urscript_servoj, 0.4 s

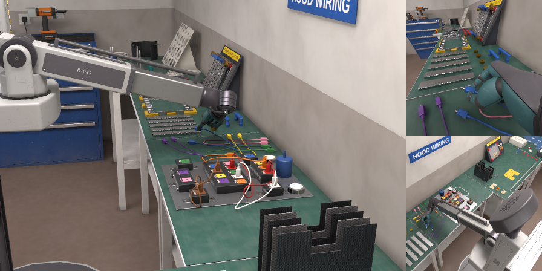R joints -3 74 222 51 -87 -54, 652 197 57, -56 30 -77, 47 88 0, 0, tips 16 38 121, 16 61 122, 7 33 71, -8 29 65, -17 31 57. Torso joints 698. Base. Camera 371 -1678 678, 15 93 -33, 99 -15 0
servoj([-0.0488, 1.2876, 0.222, 0.8934, -1.5216, -0.9481])
rq_move(255)
set_thumb([0.016, 0.038, 0.121])
set_index([0.016, 0.061, 0.122])
set_middle([0.007, 0.033, 0.071])
set_ring([-0.008, 0.029, 0.065])
set_little([-0.017, 0.031, 0.057])
set_torso([0.698])
set_base([0.000, 0.000, 0.0000])

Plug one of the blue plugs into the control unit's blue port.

servoj([-0.0359, 1.4187, 0.190, 0.8530, -1.5682, -0.8987])
set_thumb([0.018, 0.054, 0.114])
set_index([0.018, 0.044, 0.117])
set_middle([0.007, 0.033, 0.070])
set_ring([-0.009, 0.029, 0.063])
set_little([-0.017, 0.031, 0.058])
